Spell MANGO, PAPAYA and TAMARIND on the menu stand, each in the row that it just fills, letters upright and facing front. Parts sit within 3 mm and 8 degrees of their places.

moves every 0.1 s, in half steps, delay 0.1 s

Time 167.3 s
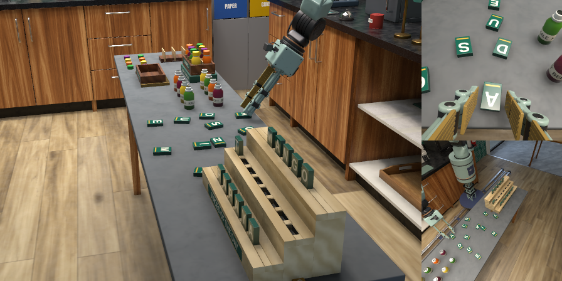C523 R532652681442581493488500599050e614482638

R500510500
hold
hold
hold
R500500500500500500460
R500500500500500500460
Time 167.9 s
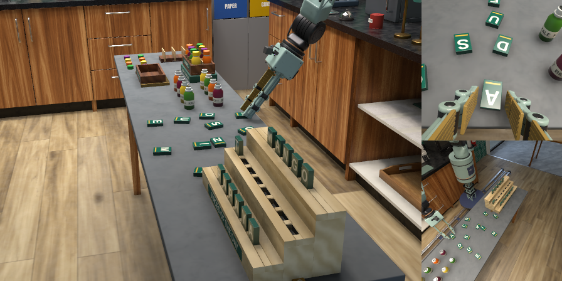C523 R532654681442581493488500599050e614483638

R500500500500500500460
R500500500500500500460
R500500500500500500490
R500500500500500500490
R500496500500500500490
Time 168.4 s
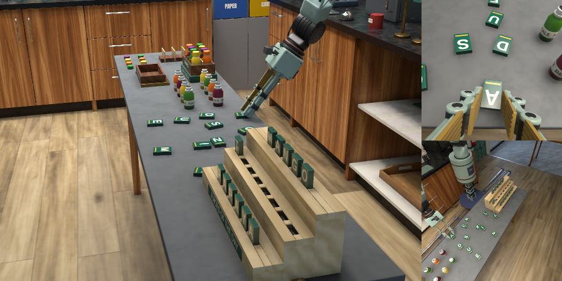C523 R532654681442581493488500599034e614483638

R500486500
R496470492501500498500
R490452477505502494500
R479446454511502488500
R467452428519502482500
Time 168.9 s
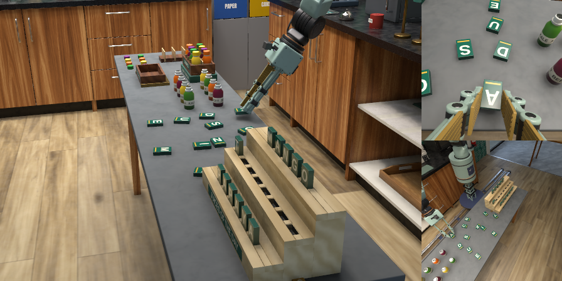C523 R531648679442581494488499599034e614477635

R459464412524502478500
R456470405525500476500
R459472405526498475500
R459476405526498475500
R460478403526498475500
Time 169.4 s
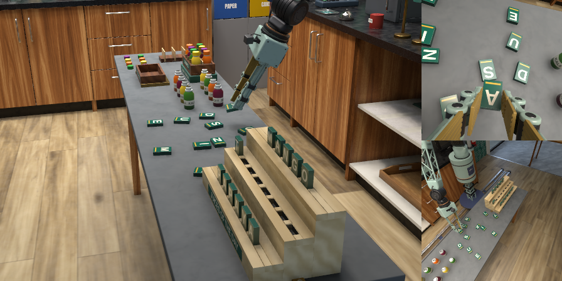C523 R520636655459590515486478597034e595456601

R463478403525498474500
R464478401525498474500
R464476401525498474500
R468478399525498474500
R466478402523500472500
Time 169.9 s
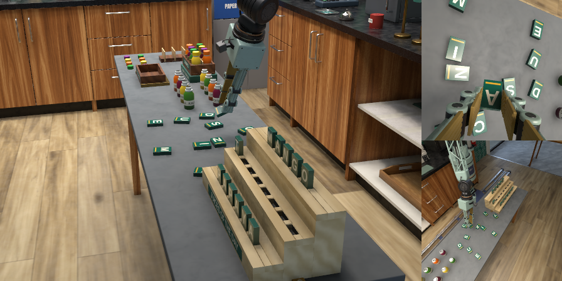C523 R510630629479591535477460589034e579450569

R467476401520502473500
R471478398520502473500
R474478398519504472500
R476478398516508472500
R482480397513510470500
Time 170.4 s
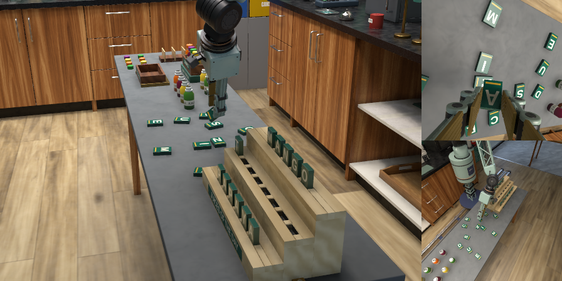C523 R502623602503586551468452582034e566456541

R486482395508512469500
R490484396504514468500
R498488399501516468500
R503490402497518468500
R509492407492518467500
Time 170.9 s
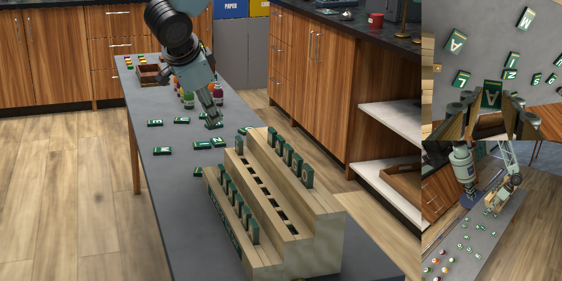C523 R500619576529579554465457583034e557466525

R516494415487520468500
R519498422484520468500
R522500427482518467500
R527504430482518467500
R531506438481516468500
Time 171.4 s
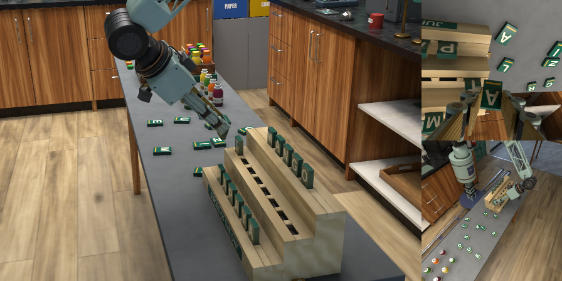C523 R505617551561570537469479593034e547487518

R531510445480514470500
R531516458482512474500
R529526472487510480500
R524528485491508488500
R514522495
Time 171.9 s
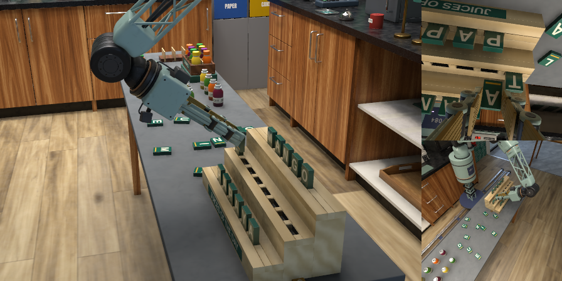C523 R512620540577560522475498597034e542499519

R504514501
hold
hold
hold
hold
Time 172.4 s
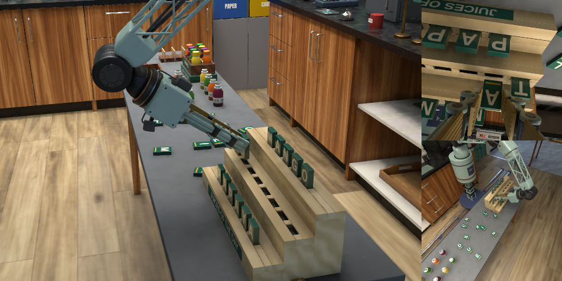C523 R514623539579559519477500597034e541502520

R500504500
R500508500
R500512500
R500512500503500500500
R500510500
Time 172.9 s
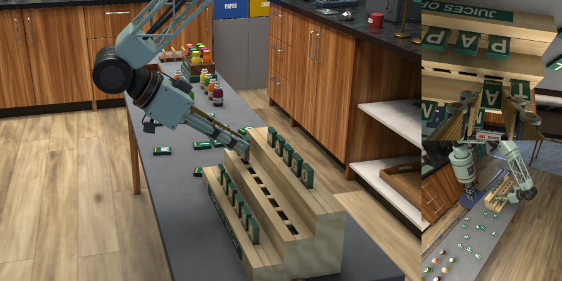C523 R514625539579559519477500597034e541503520

R501510498
R500510500
R500510500
R500512500499500502500
R502510501
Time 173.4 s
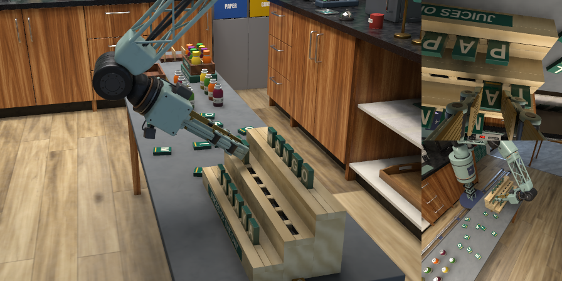C523 R514628539579559519477499597034e540505520

R500510500
R500510500
hold
hold
R500502500500500500510
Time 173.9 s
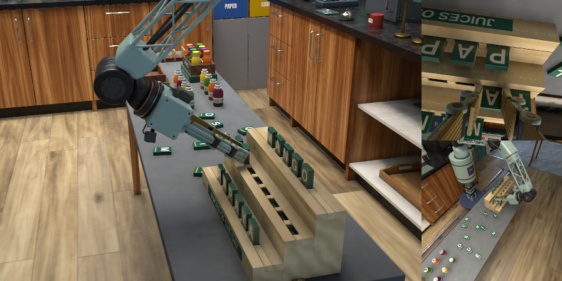C523 R514630539579559519477499597034e540507520

R500502500500500500505
hold
hold
hold
R493496500
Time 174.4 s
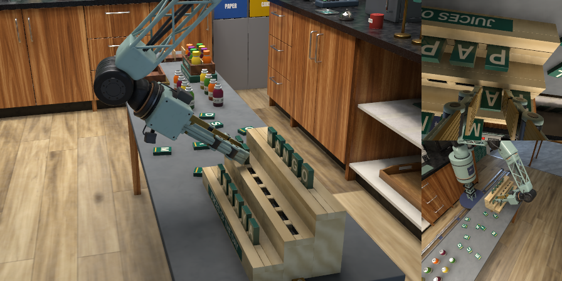C523 R514630539579559519477499597040e540507520

R482492497
R463482493502500501500
R449474495504498505500
R454480515511494516500
R465496537516492525500
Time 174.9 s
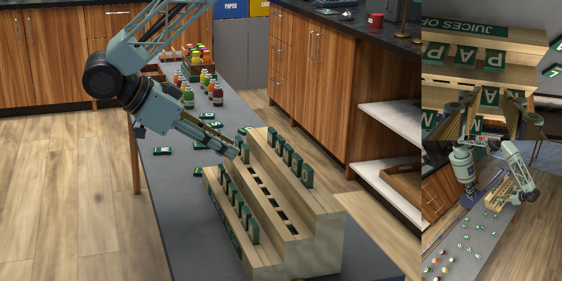C523 R505626538576561521476497597040e540508518

R474504548517490530500
R475510551517488535500
R476510552515488536500
R476512552514488538500
R475514554511488538500
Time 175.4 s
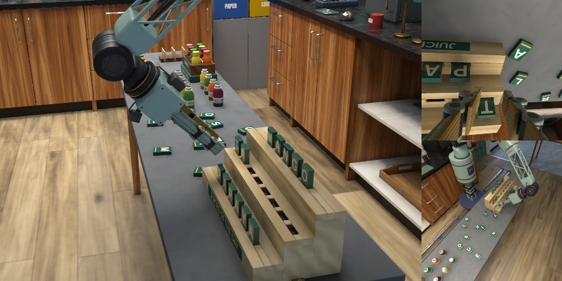C523 R499628550558574535473477593040e544494518

R474512555509488539500
R473512557505488541500
R473514557502488541500
R473514557497488540500
R469516555494490538500
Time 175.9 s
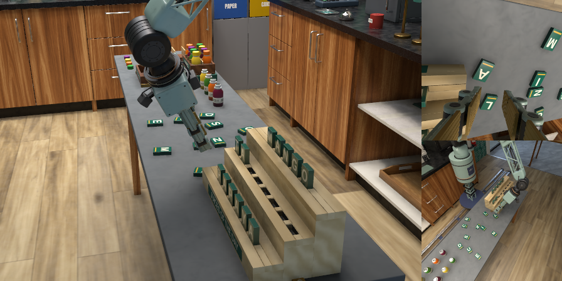C523 R491632567524586545475461589040e553473525

R471516556491492538500
R471516556489494539500
R472516554486494539500
R472516551483496537500
R471516548481496536500
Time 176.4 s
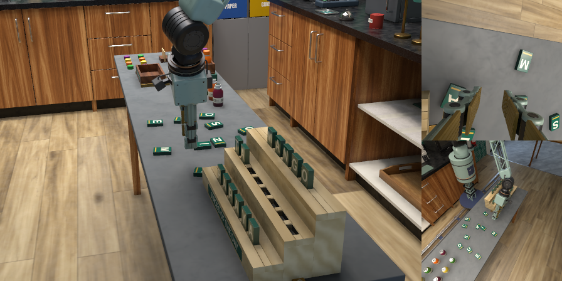C523 R483637582491592537483462591040e560464540

R473516550479498534500
R474516548477498535500
R473516547475498534500
R474518545473498532500
R471518546473498530500
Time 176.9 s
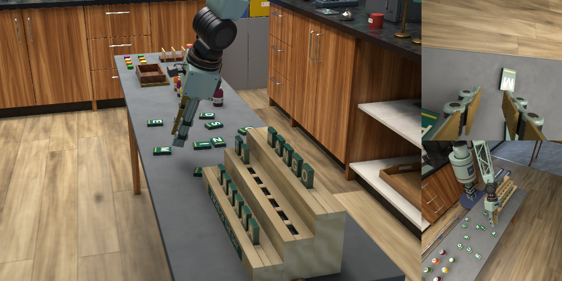C523 R476641593466592521491475596040e564464556

R472514544474498528500
R474512538474498525500
R482510531478498523500
R488510523482498517500
R492504514489498512500
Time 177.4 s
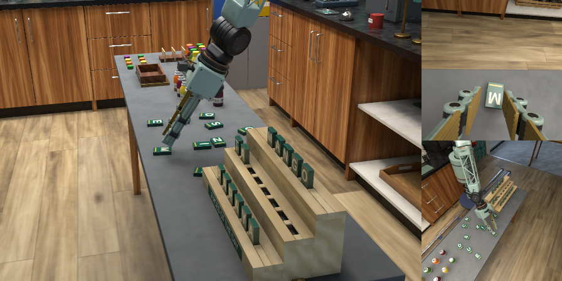C523 R469645604446584501494495600040e568472577

R495504506494500508500
R498502503
R499500502499500502500
hold
hold
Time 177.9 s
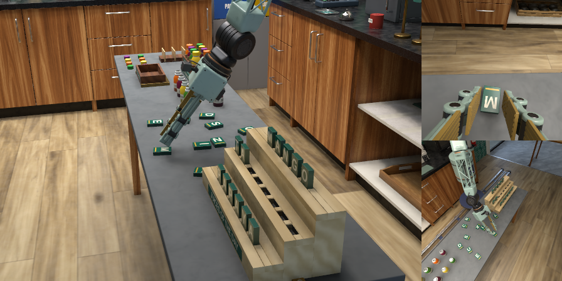C523 R468646606441581497494500600040e568475582

R500504500500500500510
R499510502
R499518502
R500526500
R500526500
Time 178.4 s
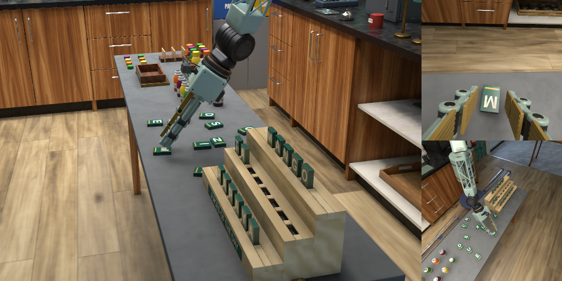C523 R467649606442581496494500600050e567478583

R500524500
R502516501
R502508501
hold
hold
